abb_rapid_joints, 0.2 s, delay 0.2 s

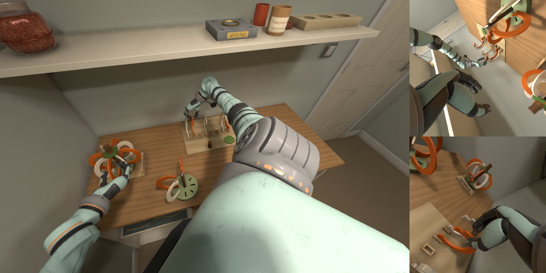R joints 25 53 5 42 108 -90 -62, 446 -573 173, 8 -7 -99, 67 74 0, 22, tips 13 22 104, 18 57 105, 3 56 105. L joints 26 17 -51 111 31 -39 -60, 411 -109 305, 90 -36 -25, 38 92 2, 35, tips 12 -15 104, 18 -63 105, 3 -63 105. Torso joints 440. Base. Head -57 49. Camera 35 -68 750, 36 -55 -76, -84 -55 0
T_ROB_R: MoveAbsJ [24.8,52.7,5.4,42.0,108.0,-89.8,-62.4], vmax, fine, tool0;
T_ROB_R: g_MoveTo 22.4;
T_ROB_R: Set_thumb [12.6,21.8,104.3];
T_ROB_R: Set_index [17.8,57.0,105.1];
T_ROB_R: Set_middle [3.3,56.4,105.5];
T_ROB_L: MoveAbsJ [26.3,16.5,-50.7,111.2,30.6,-38.7,-60.4], vmax, fine, tool0;
T_ROB_L: g_MoveTo 35.3;
T_ROB_L: Set_thumb [12.5,-15.1,104.2];
T_ROB_L: Set_index [17.7,-63.3,105.1];
T_ROB_L: Set_middle [3.5,-62.9,105.0];
Set_torso [440.1];
Set_base [0.0,0.0,0.0];
Set_head [-57.0,49.0];

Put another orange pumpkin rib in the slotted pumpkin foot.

T_ROB_R: MoveAbsJ [27.9,51.0,5.1,34.6,106.2,-87.9,-68.1], vmax, fine, tool0;
T_ROB_R: g_MoveTo 10.3;
T_ROB_R: Set_thumb [12.7,27.7,104.2];
T_ROB_R: Set_index [17.8,51.6,105.1];
T_ROB_R: Set_middle [3.5,48.5,105.4];
T_ROB_L: MoveAbsJ [26.2,16.5,-50.7,111.2,30.6,-38.7,-60.4], vmax, fine, tool0;
T_ROB_L: g_MoveTo 35.6;
T_ROB_L: Set_thumb [12.4,-14.9,104.2];
T_ROB_L: Set_index [17.7,-63.4,105.1];
